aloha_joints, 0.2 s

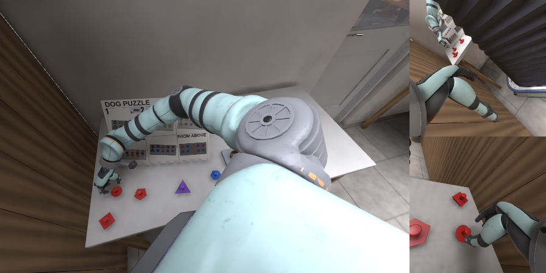R joints 61 33 -87 68 -79 38 113, 466 -61 827, -1 -1 -100, 12 99 -1, 23, tips 12 14 104, 13 64 105, 5 36 62. L joints -56 59 -10 121 92 -26 -68, 68 331 814, 0 0 -100, -62 79 0, 81, tips 13 10 103, 18 -89 104, 3 -90 105. Torso joints 354. Base. Head -55 52. Camera 50 -59 1477, 33 -50 -80, -82 -57 3
[-0.969, 1.030, -0.176, 2.106, 1.608, -0.460, -1.178, 1.00, 0.013, 0.010, 0.103, 0.018, -0.089, 0.104, 0.003, -0.090, 0.105, 1.058, 0.577, -1.521, 1.189, -1.383, 0.669, 1.967, 0.29, 0.012, 0.014, 0.104, 0.013, 0.064, 0.105, 0.005, 0.036, 0.062, 0.354, 0.000, 0.000, 0.000, -0.958, 0.908]

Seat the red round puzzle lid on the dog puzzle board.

[-0.969, 1.030, -0.176, 2.106, 1.609, -0.460, -1.179, 1.00, 0.013, 0.010, 0.103, 0.018, -0.089, 0.104, 0.003, -0.090, 0.105, 1.050, 0.553, -1.516, 1.154, -1.379, 0.664, 1.950, 0.30, 0.013, 0.014, 0.104, 0.013, 0.064, 0.105, 0.005, 0.036, 0.062, 0.354, 0.000, 0.000, 0.000, -0.958, 0.908]
